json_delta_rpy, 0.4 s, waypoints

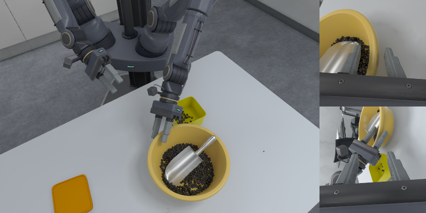R 505 128 199, 49 78 -39, 8 -48 -87, 48. L 613 301 85, 81 -9 -58, -44 -75 -50, 40. Camera 1002 393 778, -59 -13 -79, -20 98 -1

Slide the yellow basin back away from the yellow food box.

{"right": {"position": {"x": 0.0, "y": 0.1, "z": 0.0}}, "left": {"position": {"x": -0.2, "y": -0.7, "z": 0.2}, "rotation": {"roll": 0.2, "pitch": -0.2, "yaw": 0.0}, "grip": 0.33}}
